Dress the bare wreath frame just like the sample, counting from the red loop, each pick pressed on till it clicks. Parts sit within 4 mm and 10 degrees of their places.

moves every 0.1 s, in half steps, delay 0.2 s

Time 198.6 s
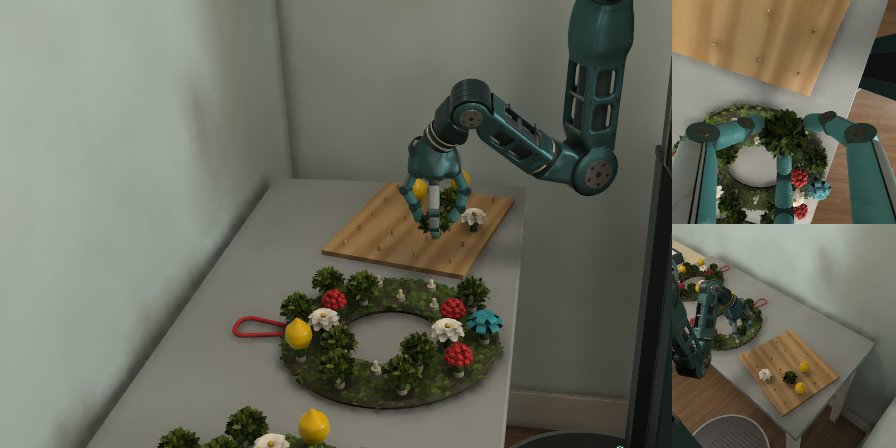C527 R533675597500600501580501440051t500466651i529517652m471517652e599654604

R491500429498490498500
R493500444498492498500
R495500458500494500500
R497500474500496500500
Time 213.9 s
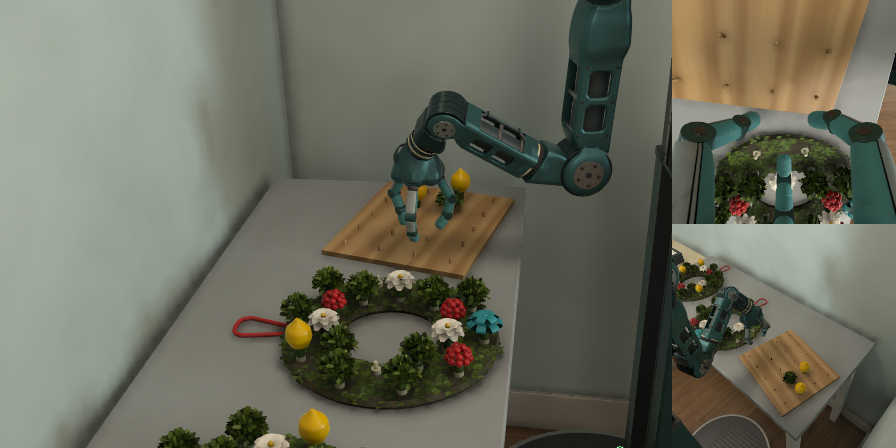C527 R528683615500600499565499424062t500461652i534520653m466520653e598654604

R538500606502518500500
R538502606502518500500
R540502606502516500500
R540500606502516500500
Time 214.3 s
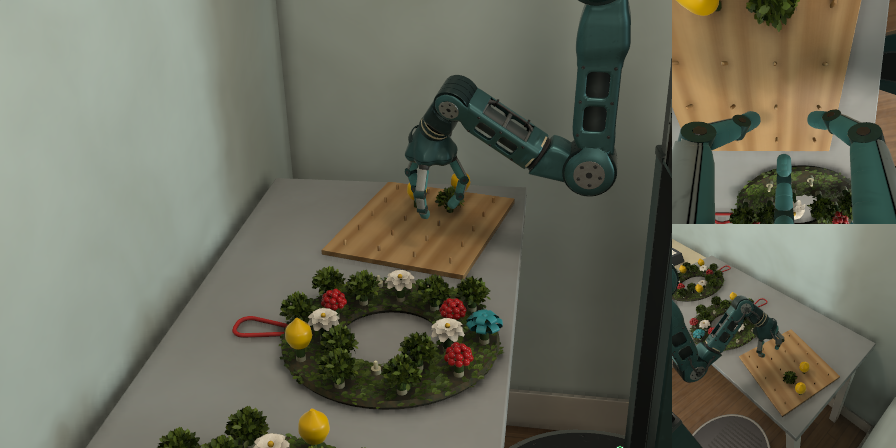C527 R537683638500600499555499417062t500461652i534519653m466520653e602654603

R537498600502516500500
R532500591502516500500
R526500573502512500500
R519500556502508500500
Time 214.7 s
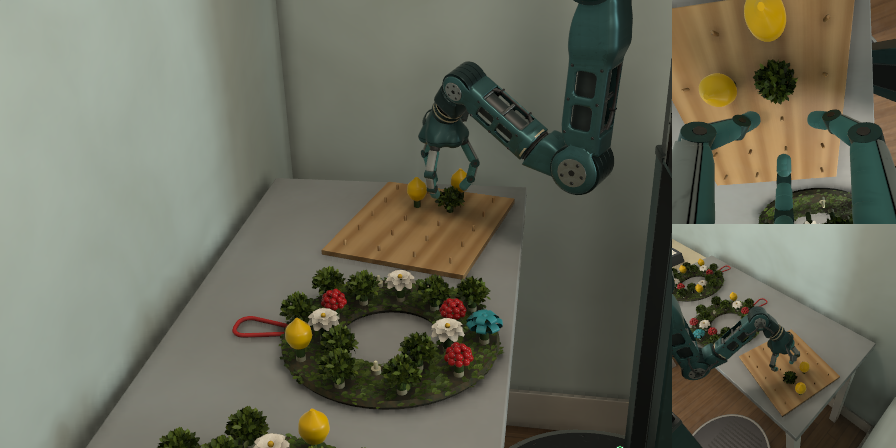C527 R546684661500600500544500410062t500461652i534519653m466520653e598654606

R512498531502506500500
hold
R500500500
hold
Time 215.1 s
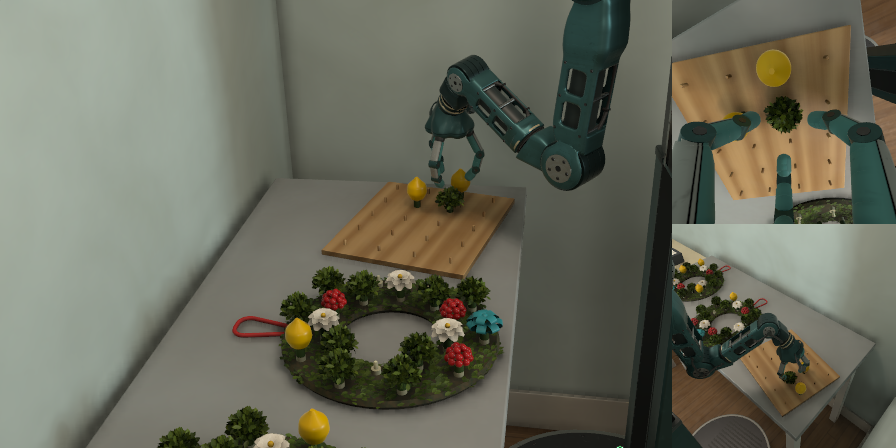C527 R548684669500600500540500408062t500461652i534519653m466520653e596654609

R500504500
R500518500
R500534500
R500546500
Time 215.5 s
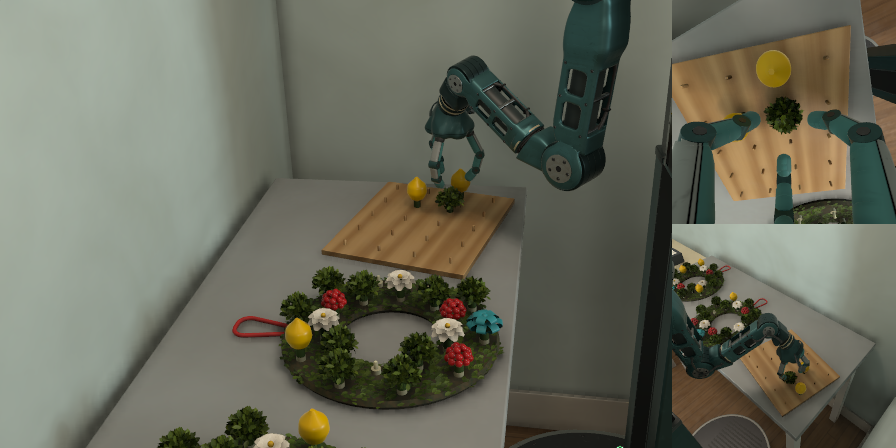C527 R548684669500600500540501408062t500461652i534519653m466520653e596654609

R500550498
R500542500500500500500
R500530500
R500514500
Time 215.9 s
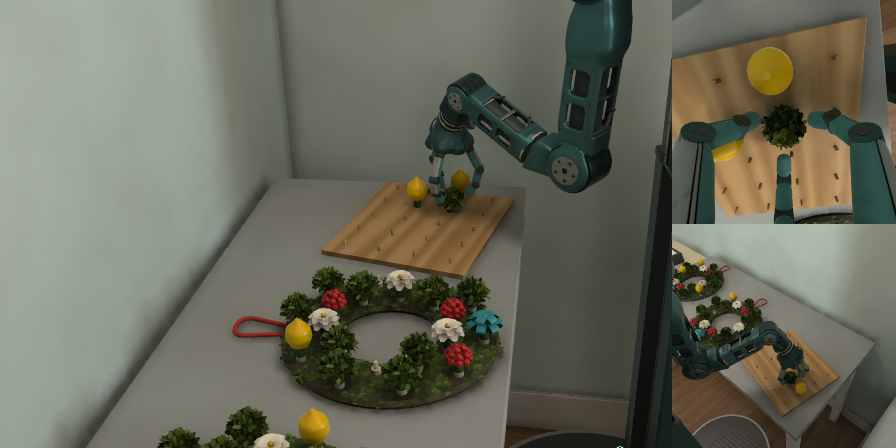C527 R548694669500600500540500408062t500461652i534519653m466520653e598654607

hold
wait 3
Rt500504501i495497500m505497500
hold
Rt500505500i495497500m505497500
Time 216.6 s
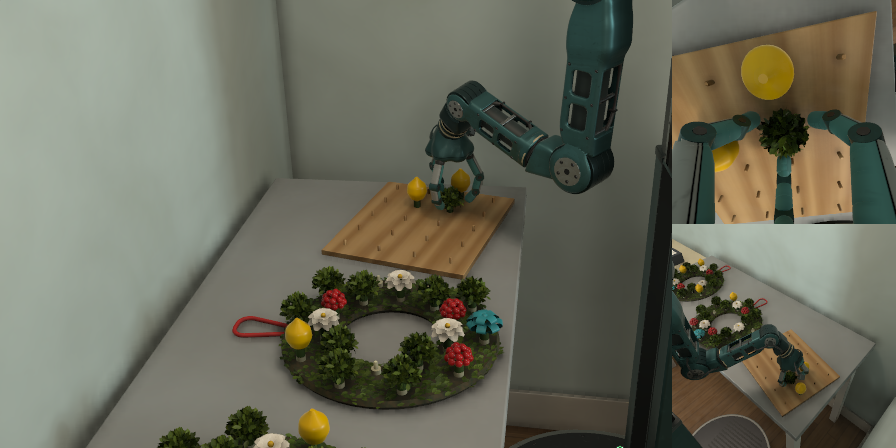C527 R548696669500600500540500408062t500461652i534519653m466520653e599654606

Rt500506500i499500500m501499500
Rt500511497i488493496m513493496
Rt500520493i475486489m525486489
Rt500527488i466481481m534480481
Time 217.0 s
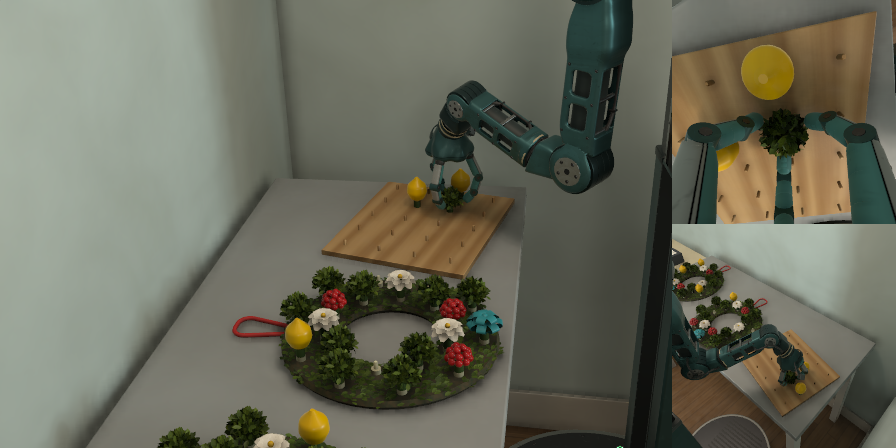C527 R548696669500600500540500408054t500466653i530518653m469518653e599654606

hold
R500494500
R500480500i468482482
R498464498500498500500t500525489m533482482
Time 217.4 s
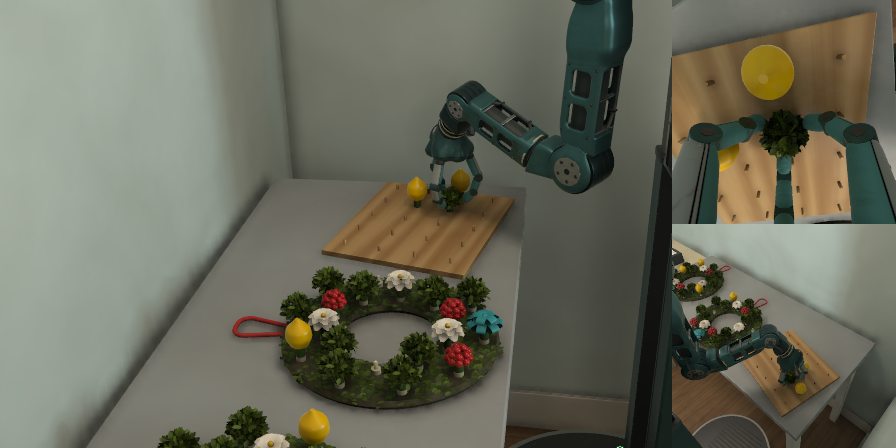C527 R548696669500600500540500408050t500468652i529517652m471517652e599654606

R498452496
R490444483500494500500
R479436462500490500500
R466438440500482500500
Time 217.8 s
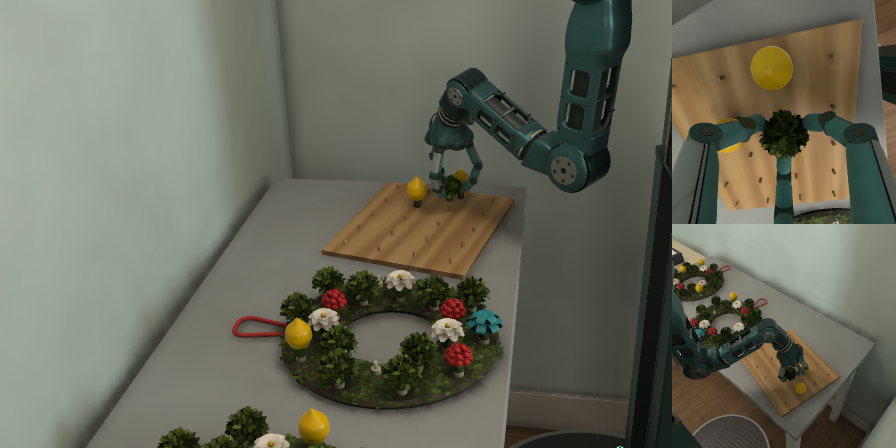C527 R548688668500600500541500409050t500467652i529517652m471517652e598654607

R456450423498478498500
R450468412498474498500
R448482406498472500500
R447492404498472500500
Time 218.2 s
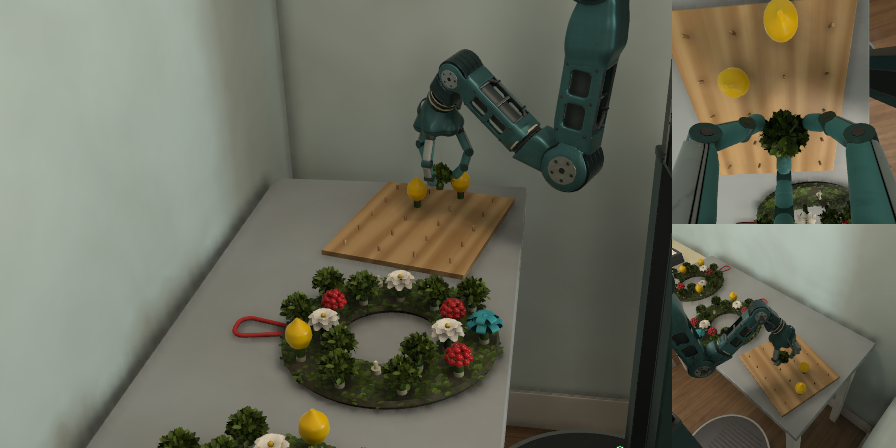C527 R540677655500600500553500415050t500467652i529517652m471517652e596654608

R447498404498472500500
R447500404500470500500
R445500404498470500500
R445500404498472500500i467483483m533482482
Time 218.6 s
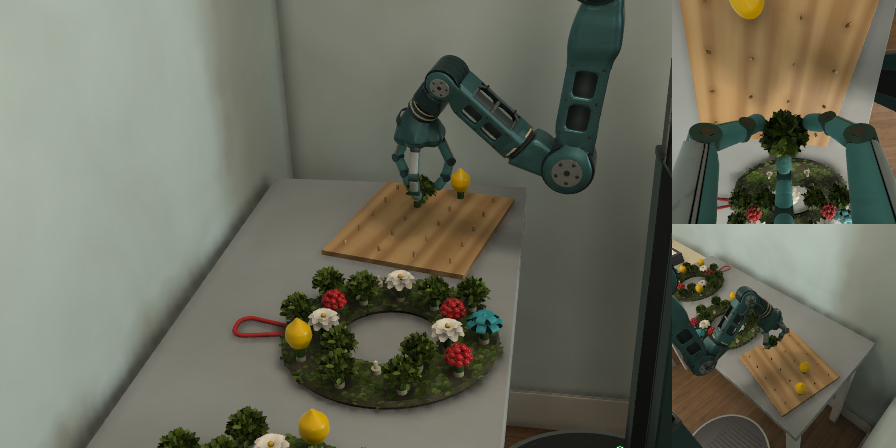C527 R529675635500600500569500428050t500467652i529517652m471517652e594654606

R445502404498472500500i467483483m533482482
R448502406498472500500i467483483m533483482
R448500410498474502500i467483483m533483482
R453498419498476502500i467483483m533483482
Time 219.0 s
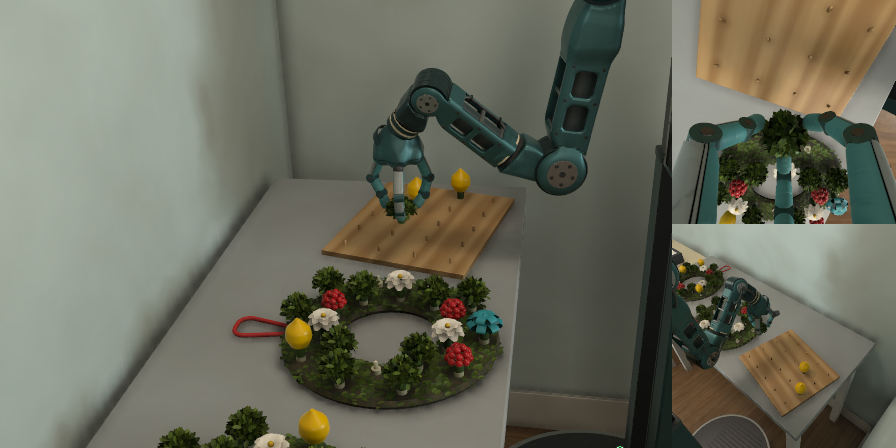C527 R518675615501600501583500444050t500467652i529517652m471517652e588654604

R463500434498480500500i467483483m533483482
R471500449498484500500i467483483m533483482
R479500460498488500500i467483483m533483482
R487498475500492500500i467483483m533483482
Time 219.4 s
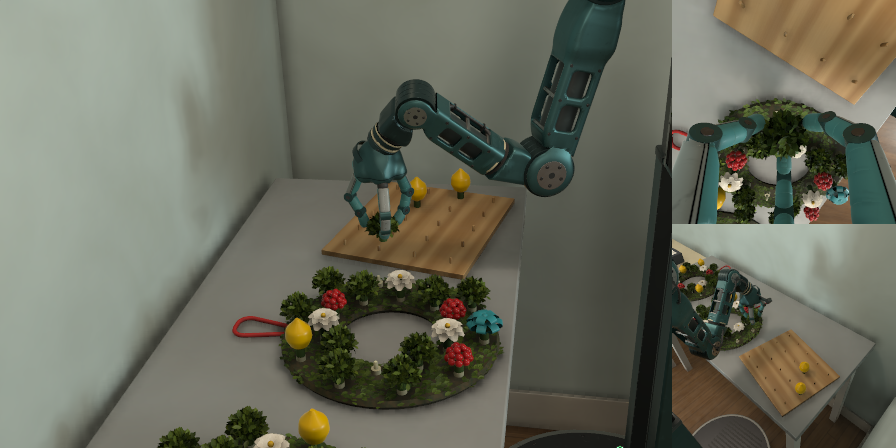C527 R509675599500600500591500458050t500467652i529517652m471517652e581652601

R495500491i467483483m533483482
R498500498i467483483m533483482
R500500500498500502500i467483483m533483482
Ri467483482m533483482
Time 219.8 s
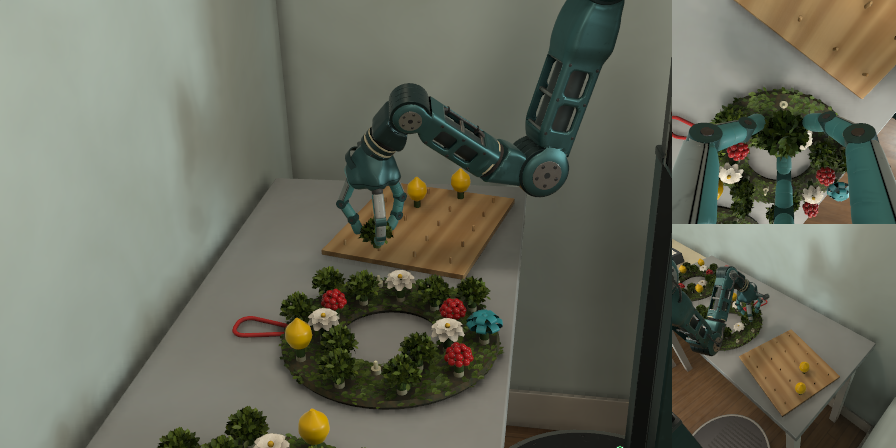C527 R507675594501600501593500462050t500467652i529517652m471517652e578651599

Ri467483482m533483482
R500510500i467483483m533483482
R500530500i467483483m533483482
R500548500i467484483m533483482
